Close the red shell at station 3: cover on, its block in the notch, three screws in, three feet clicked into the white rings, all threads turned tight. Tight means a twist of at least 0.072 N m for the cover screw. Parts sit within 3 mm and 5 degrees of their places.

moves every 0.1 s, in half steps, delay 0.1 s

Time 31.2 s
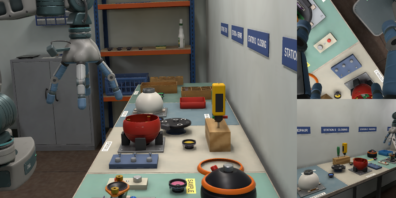C512 R453555527500600500491500600161t500407658i593500658m500593658r407500658e384499521

hold
R500494500
R500482500e500482500
R500466500e500464500
R500450500e498456498
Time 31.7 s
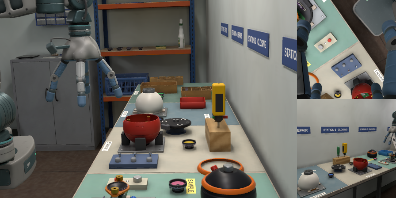C512 R453551527500600500491500600161t500407658i593500658m500593658r407500658e384495521

R500444500e497456496
R500446500e498456498
R500450500e500456500
R500458500e502456502
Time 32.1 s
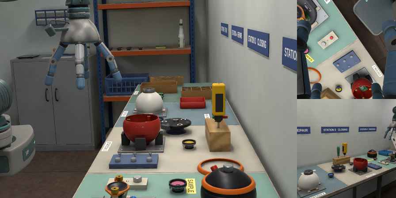C512 R453540527500600499491501600161t500407658i593500658m500593658r407500658e383485520

R498470500e505460507
hold
hold
hold
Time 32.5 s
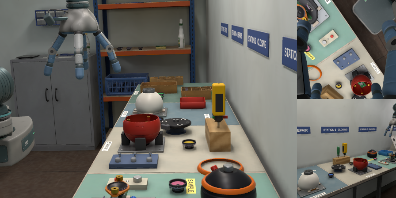C512 R452536527500600500491500600161t500407658i593500658m500593658r407500658e384480521

hold
hold
B505500497
B516500491
B531499482
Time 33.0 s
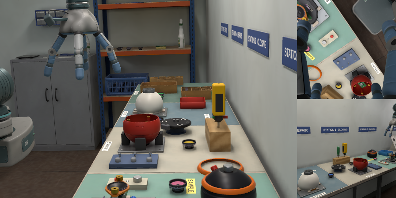C512 R453536527500600500491500600161t500407658i593500658m500593658r407500658e384480521

B543499474
B551499470
B554498469
B552498469
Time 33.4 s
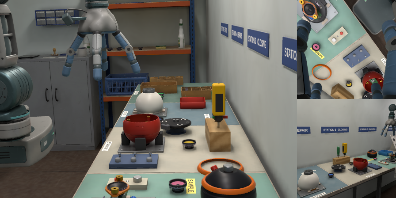C512 R471536520500600500499500600161t500407658i593500658m500593658r407500658e405480520

R500500498 B545499475
B533499483
R498498502 B519500490
hold
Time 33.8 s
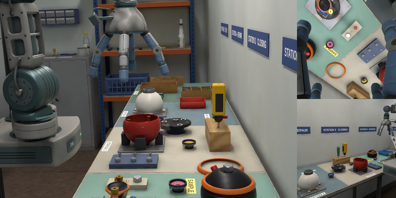C512 R486536512500600500507500600161t500407658i593500658m500593658r407500658e418480518

hold
hold
hold
hold
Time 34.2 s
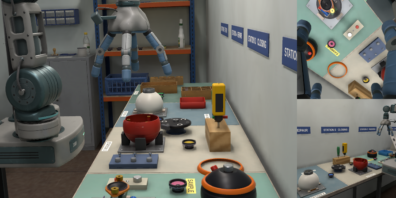C512 R487536512500600500507500600161t500407658i593500658m500593658r407500658e418480518

hold
R504504515t500504500i496500500m500496500r504500500e503504527
R510510534t500512500i488500500m500488500r512500500e507510553
R515516554t500512500e510516576
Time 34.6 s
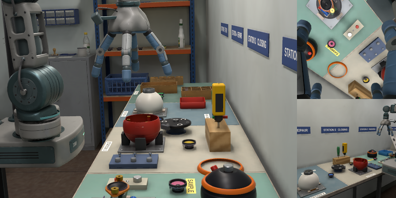C512 R487537514500600500507500600161t500409658i591500658m500591658r409500658e418481523

R515518567500498500500t500511499i489500499m500489499r511500499e512520594
R518520579t500503501i495500501m500495501r505500501e515524617
R521522587t500502500i499500500m500499500r501500500e516522621
R520524595498498502500t500508501i489500502m500489502r511500502e511516584
